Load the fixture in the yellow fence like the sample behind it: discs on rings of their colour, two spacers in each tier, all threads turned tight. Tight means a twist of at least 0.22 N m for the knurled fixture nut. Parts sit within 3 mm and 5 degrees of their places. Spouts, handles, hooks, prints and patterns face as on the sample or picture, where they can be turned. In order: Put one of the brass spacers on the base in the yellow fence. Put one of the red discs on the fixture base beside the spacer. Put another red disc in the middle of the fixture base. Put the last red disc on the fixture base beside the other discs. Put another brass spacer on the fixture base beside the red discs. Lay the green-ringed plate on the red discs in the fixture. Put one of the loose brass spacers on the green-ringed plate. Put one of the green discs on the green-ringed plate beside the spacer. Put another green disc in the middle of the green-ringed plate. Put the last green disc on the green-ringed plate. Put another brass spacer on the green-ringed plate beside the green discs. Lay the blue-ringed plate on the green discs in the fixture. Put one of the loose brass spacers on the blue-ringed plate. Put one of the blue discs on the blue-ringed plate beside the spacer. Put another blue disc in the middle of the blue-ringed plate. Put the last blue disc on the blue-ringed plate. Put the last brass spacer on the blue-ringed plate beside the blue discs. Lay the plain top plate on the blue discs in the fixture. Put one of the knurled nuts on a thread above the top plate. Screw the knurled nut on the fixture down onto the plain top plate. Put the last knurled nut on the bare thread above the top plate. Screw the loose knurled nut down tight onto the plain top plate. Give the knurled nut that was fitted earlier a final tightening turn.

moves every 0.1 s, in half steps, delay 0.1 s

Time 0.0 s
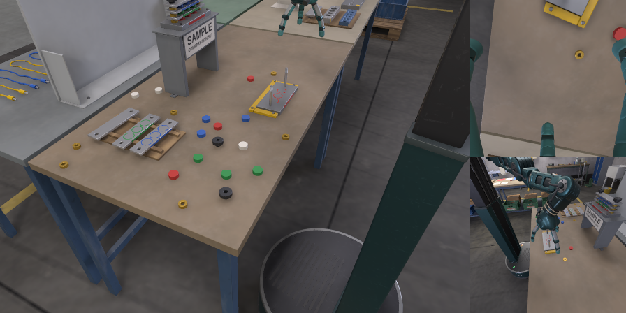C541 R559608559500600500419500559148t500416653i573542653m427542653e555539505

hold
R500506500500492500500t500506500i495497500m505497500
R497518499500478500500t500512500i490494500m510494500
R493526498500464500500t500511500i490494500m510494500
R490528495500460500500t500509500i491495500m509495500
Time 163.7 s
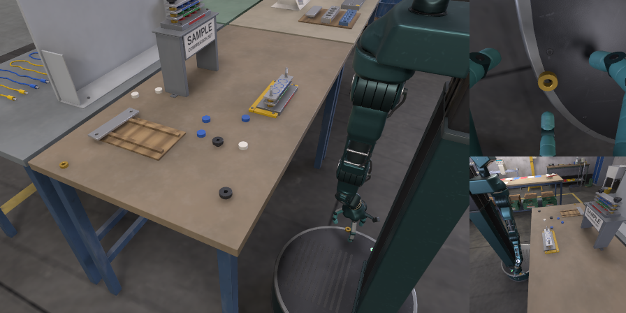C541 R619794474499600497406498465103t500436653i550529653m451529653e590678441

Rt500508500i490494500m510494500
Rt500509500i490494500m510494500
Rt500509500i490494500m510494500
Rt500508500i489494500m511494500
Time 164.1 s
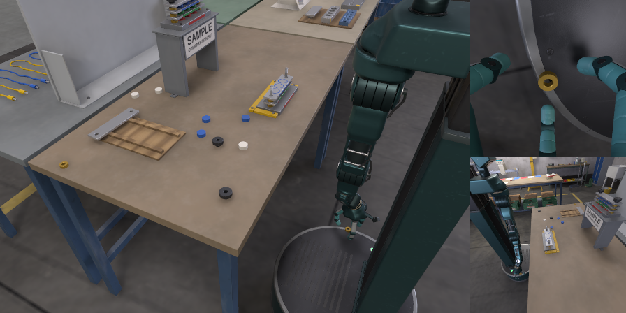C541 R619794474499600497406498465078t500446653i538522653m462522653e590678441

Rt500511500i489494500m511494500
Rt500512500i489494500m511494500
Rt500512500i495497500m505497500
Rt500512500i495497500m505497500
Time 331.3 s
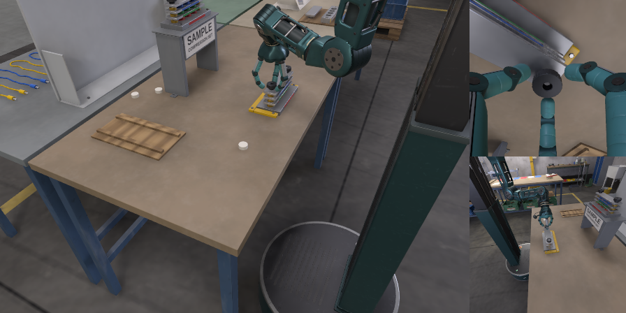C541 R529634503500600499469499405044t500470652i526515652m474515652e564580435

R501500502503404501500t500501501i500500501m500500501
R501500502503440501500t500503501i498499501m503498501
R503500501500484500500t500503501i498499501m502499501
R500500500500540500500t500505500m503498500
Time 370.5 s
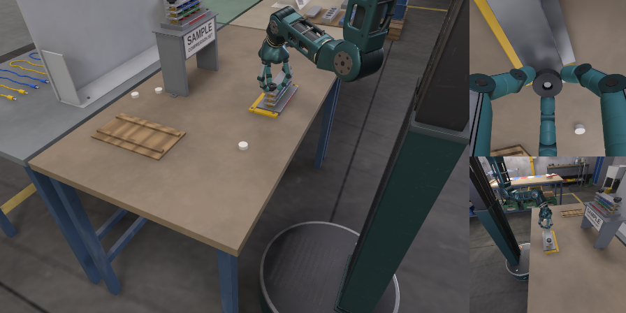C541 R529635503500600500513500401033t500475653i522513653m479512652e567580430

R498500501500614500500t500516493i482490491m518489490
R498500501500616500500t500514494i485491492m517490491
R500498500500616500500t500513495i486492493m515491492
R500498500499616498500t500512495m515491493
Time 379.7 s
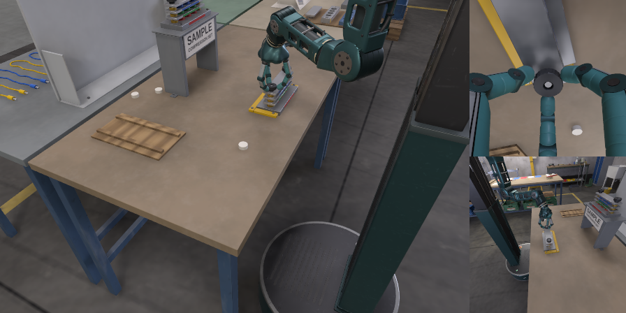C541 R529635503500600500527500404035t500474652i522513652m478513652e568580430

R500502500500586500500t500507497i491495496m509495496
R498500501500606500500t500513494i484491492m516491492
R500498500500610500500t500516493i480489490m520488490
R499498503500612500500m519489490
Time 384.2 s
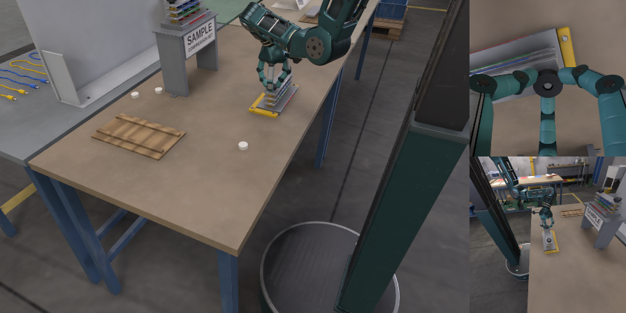C541 R529636503501600500404501471027t500479651i519511652m481511652e554578447

hold
hold
R500496500
hold
R500494500
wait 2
Rt500516492i480487488m520488488
Rt500504499i495497498m505497498
Rt500499500i501500500m499500500
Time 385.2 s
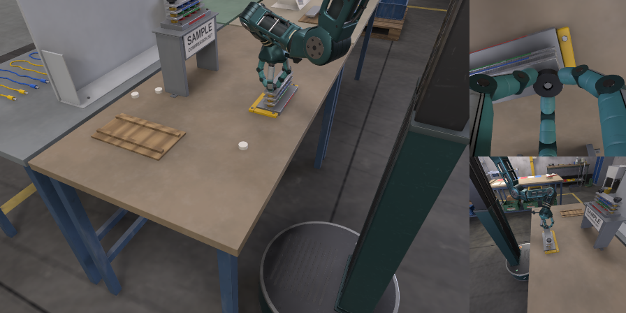C541 R529636503500600500405500470027t500479651i519511652m481511652e554578447

R500496500500502500500t500499500m499501500
Rt500498499i501500499m499501499
Rt500498499i501501499m498501499
Rt500495500i504502500m496502500
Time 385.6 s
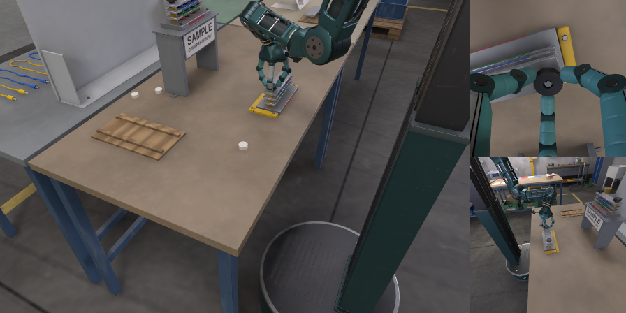C541 R529635503500600500404500471032t500476652i522512652m479512652e554578447

Ri505503500m496502501
R499502498t500497501i503502501
R501504497t500498501
Rm499501500
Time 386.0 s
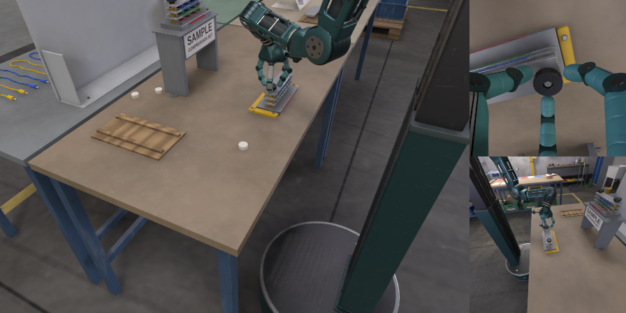C541 R529635503500600500404500471041t500471652i526515652m475514652e554578447

hold
hold
R500482500
R501468502500498500500
R504468511500488500500
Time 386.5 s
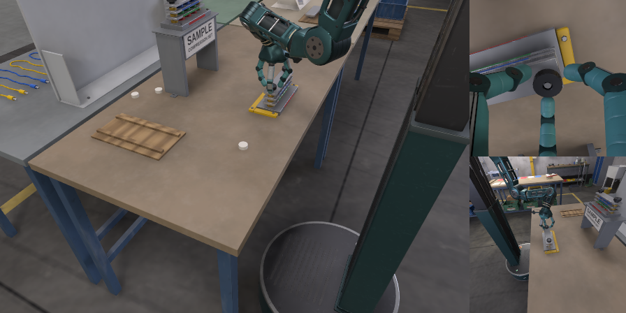C541 R529635503500600500404500471043t500470652i526515653m475515652e554578447

R510478520500478500500
R515484529500468500500
R519490534500464500500
R518492536500462500500
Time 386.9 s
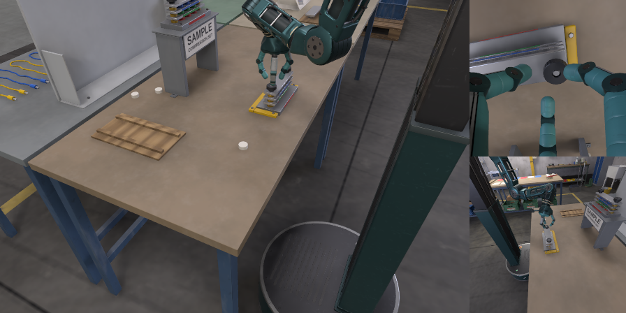C541 R531629506500600500409500458043t500470652i526515653m475515652e554578447

R517494534500462500500
R517496534502460499500
R520498535502460499500
R518498536501460502500
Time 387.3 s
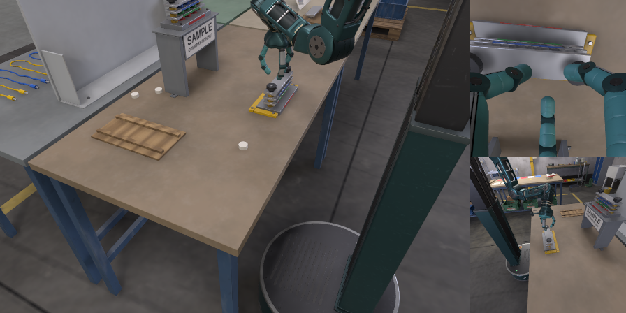C541 R534628514500600500424500435043t500470652i526515653m475515652e556578447

R518498536501462502500
R517498534502462499500
R517500534502462499500
R517502534500460500500
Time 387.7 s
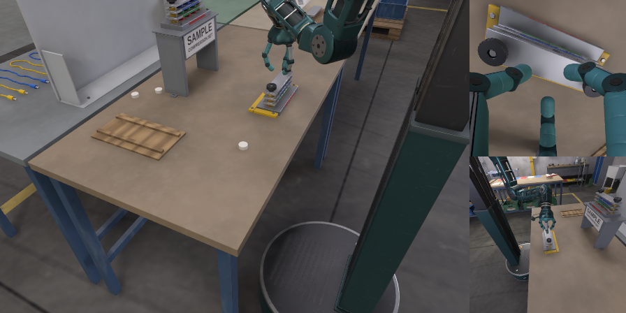C541 R538628521500600500445500416043t500470652i526515653m475515652e558578448

R518502536500460500500
R518502536500462500500
R520504535502462499500
R519506534500460500500
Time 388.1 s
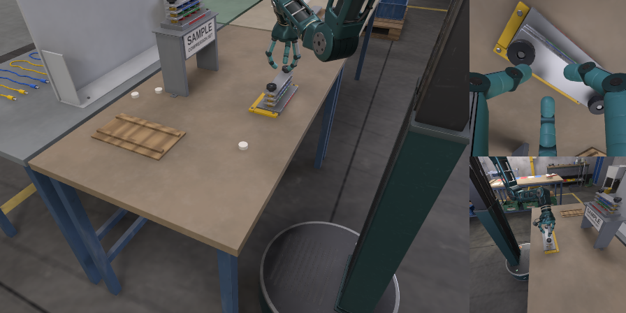C541 R542628529500600500471500404043t500470652i526515653m475515652e560578451

R518508532501462502500
R515512529503468501500
R513518523502476499500
R507528512500486500500
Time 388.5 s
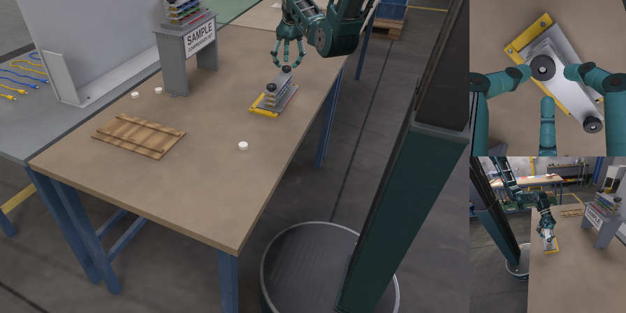C541 R545630535500600500496500400043t500470652i526515653m475515652e561577454

R501534504500494500500
R499524498
R499510498
hold
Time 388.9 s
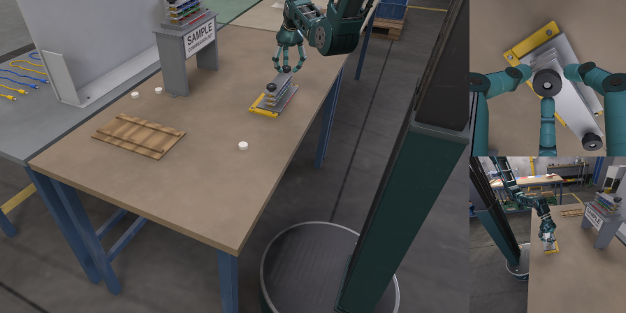C541 R546636537500600500503500400043t500470652i526515653m475515652e562577455

R500500500
hold
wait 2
R501498502
hold
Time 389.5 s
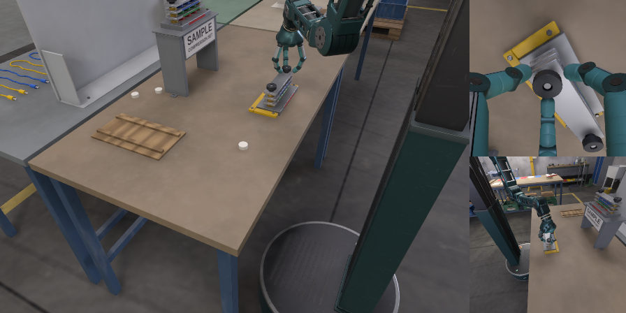C541 R546636537500600500503500400043t500470652i526515653m475515652e562577455

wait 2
R498500501t500506500i495497500m504497500
R497502499500498500500t500511500i490494500m509495500
Rt500511500i490494500m510494500
Rt500507498i491495496m509495497
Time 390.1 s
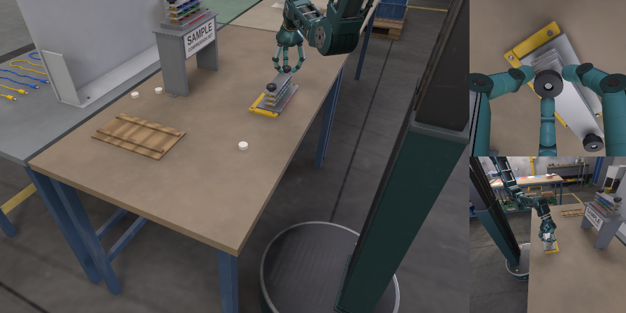C541 R546636537500600500503500400034t500476653i522513653m478513652e561577455

Rt500513493i481489489m518490490
Rt500521487i472484480m527485481
R500500500t500520489i474485483m525486484
Rt500523487i470483479m528484480
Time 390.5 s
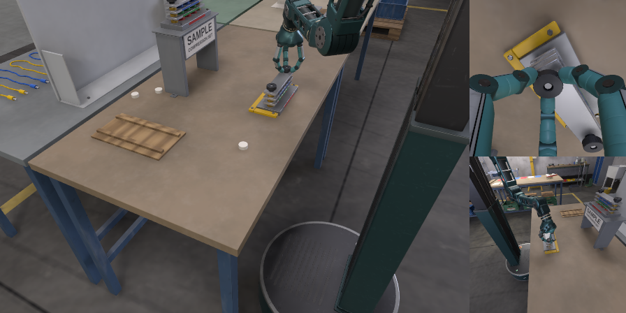C541 R546636537500600500504500400027t500479652i519511652m481511652e561577455

Rt500523487i470482479m529483480
hold
hold
R500496500
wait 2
R499496498500540500500
R499496498500582500500
R499498498500606500500
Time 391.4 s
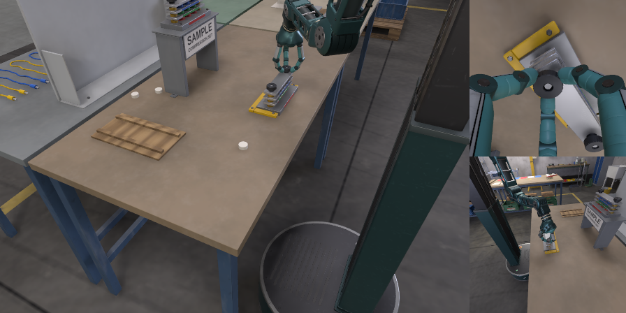C541 R546636537500600500494500400026t500479651i519511652m481511652e561576455

R499498498500614500500
R500498500500618500500
R500498500500618500500
R500498500499618498500
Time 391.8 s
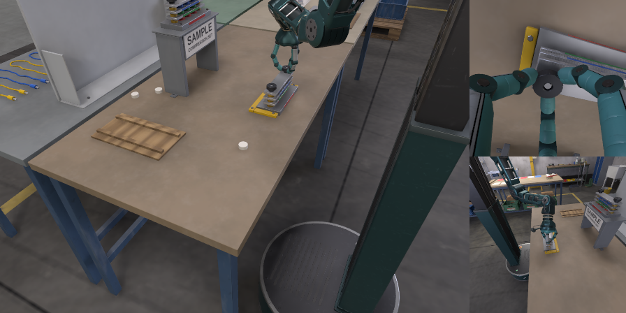C541 R546636537499600500427499432027t500479651i519511652m481511652e556573463

R500498500499620498500
R498498501500620500500
R500498500500618500500
R500496500500584500500
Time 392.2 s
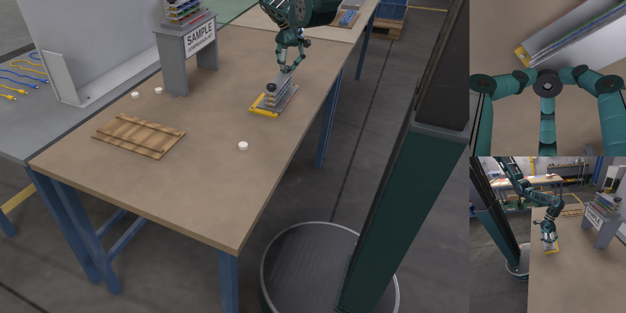C541 R546636537500600501400500506026t500478651i519511652m482511651e550565477

hold
R500498500498512501500
hold
Rt500525487i471482479
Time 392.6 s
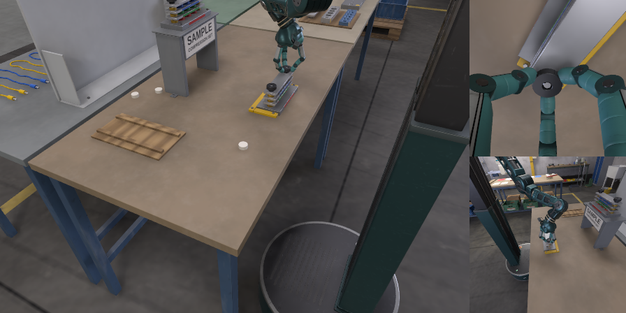C541 R546636537500600500409500540027t500477652i519511652m482511651e549559484

Rt500522489i474484483m524485484
R502498495500502500500t500510496i488493494m510494495
R502498495t500501500i500500501m499501500
Rt500499500i501500500m498501500
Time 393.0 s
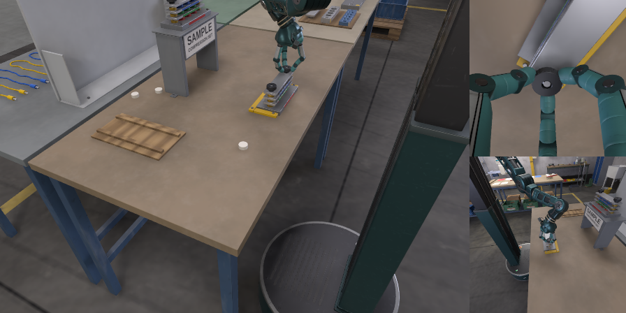C541 R546636537500600500409500541028t500476652i519511652m483510651e549559484

Rt500499500i501500500m498501500
Rt500498499i501501499m499501499
Rt500496499i503501499m498501499
Rt500497500m498501500
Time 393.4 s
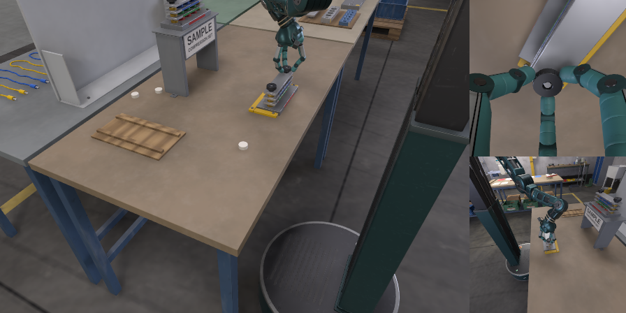C541 R546636537500600500409500541033t500475652i521512653m479512652e550559484

Rt500499500m498501500
Ri502501500m498501500
Rt500499501m498501501
Ri502501501m498501501
R498502501m498501501
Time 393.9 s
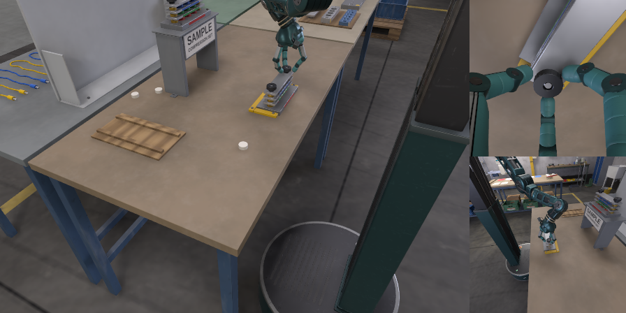C541 R546636537500600500409500542040t500471652i525514652m476514652e550559484

hold
R500500500
R502492499
R502476499
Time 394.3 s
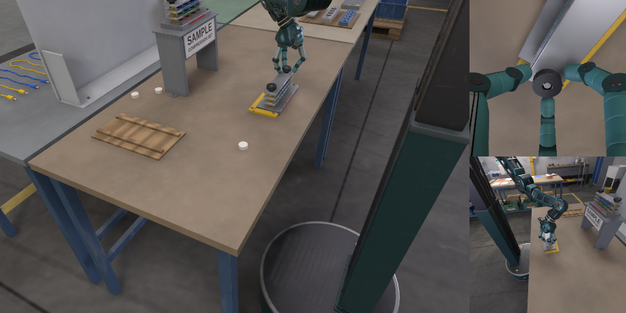C541 R546636537500600500409500542042t500471653i526515653m475515652e549559484

R500462500500496500500
R496458501500486500500
R494462502500476500500
R494466502500470500500
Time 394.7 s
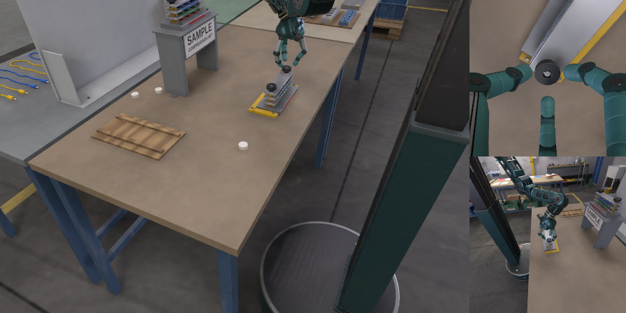C541 R546628537500600500407500536042t500471653i526515653m475515652e550561482

R496470501500466500500
R497472499500464500500
R501468497500466500500
R507460495500470500500
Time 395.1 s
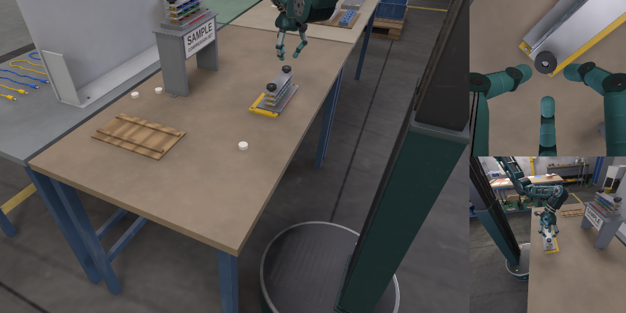C541 R545622537500600500401500512042t500471653i526515653m475515652e550564478

R512456493500474500500
R510462492500474500500
R505470496499474498500
R498478501499470498500
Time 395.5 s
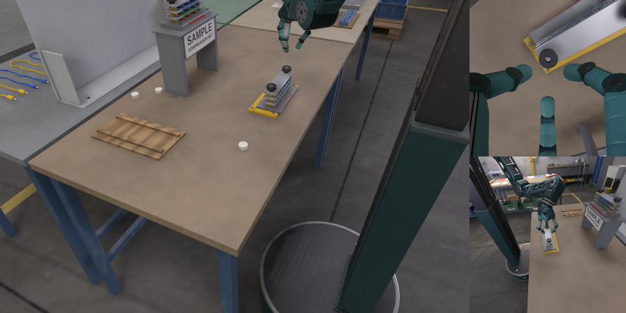C541 R547614536500600500400500493042t500471653i526515653m475515652e551567474

R495484504500472500500
R495490504500478500500
R497496503500484500500
R499498503
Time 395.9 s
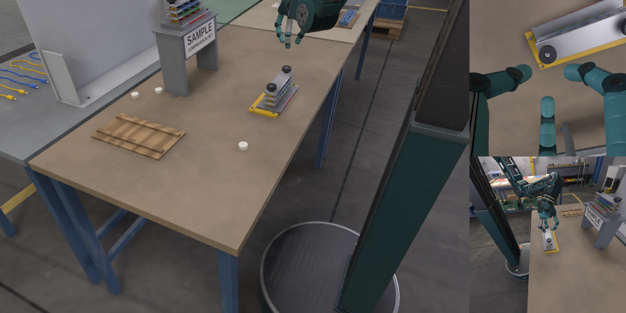C541 R546611537500600500403500475042t500471653i526515653m475515652e552568472

hold
hold
hold
hold
